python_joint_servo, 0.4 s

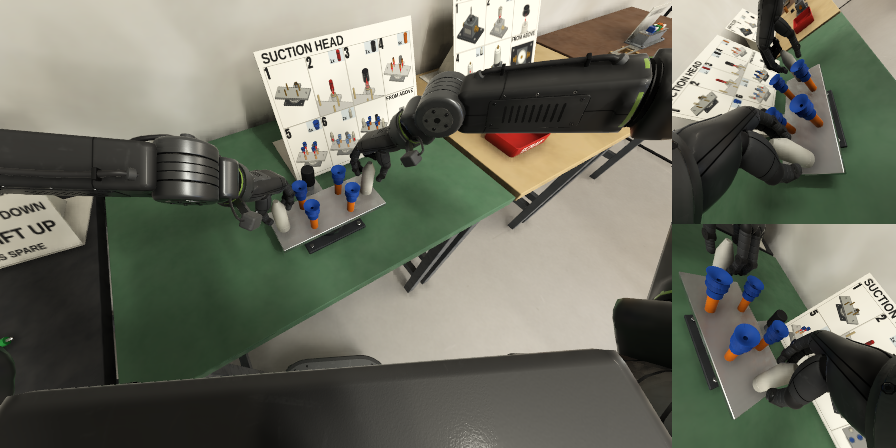R joints 112 45 -121 111 94 -36 9, 501 -100 120, -1 -2 -100, 57 82 -2, 33, tips 12 16 105, 20 62 105, 5 62 105, -9 34 56, -18 33 50. L joints 110 50 -115 137 60 -53 62, 411 89 120, -1 1 -100, -80 59 2, 33, tips 13 -17 104, 20 -62 105, 6 -62 105, -8 -34 55, -17 -33 50. Torso joints 703. Base. Camera 123 -4 510, 54 -4 -84, -7 -100 0
right.servo_j([1.959, 0.789, -2.103, 1.941, 1.640, -0.627, 0.154])
right.gripper.move(0.033)
right.move_thumb(0.012, 0.016, 0.105)
right.move_index(0.020, 0.062, 0.105)
right.move_middle(0.005, 0.062, 0.105)
right.move_ring(-0.009, 0.034, 0.056)
right.move_little(-0.018, 0.033, 0.050)
left.servo_j([1.924, 0.880, -2.009, 2.383, 1.039, -0.919, 1.076])
left.gripper.move(0.033)
left.move_thumb(0.013, -0.017, 0.104)
left.move_index(0.020, -0.062, 0.105)
left.move_middle(0.006, -0.062, 0.105)
left.move_ring(-0.008, -0.034, 0.055)
left.move_little(-0.017, -0.033, 0.050)
torso.move(0.703)
base.move(0.000, 0.000, 0.000)

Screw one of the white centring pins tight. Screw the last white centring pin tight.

right.servo_j([1.647, 0.680, -1.729, 1.511, 2.243, -1.198, -1.235])
right.gripper.move(0.024)
right.move_thumb(0.012, 0.022, 0.105)
right.move_index(0.020, 0.057, 0.105)
right.move_middle(0.005, 0.058, 0.105)
right.move_ring(-0.009, 0.034, 0.055)
right.move_little(-0.017, 0.033, 0.049)
left.servo_j([2.043, 0.478, -2.072, 2.357, 1.136, -1.450, 2.224])
left.gripper.move(0.024)
left.move_thumb(0.013, -0.022, 0.104)
left.move_index(0.020, -0.058, 0.105)
left.move_middle(0.006, -0.058, 0.105)
left.move_little(-0.018, -0.033, 0.049)
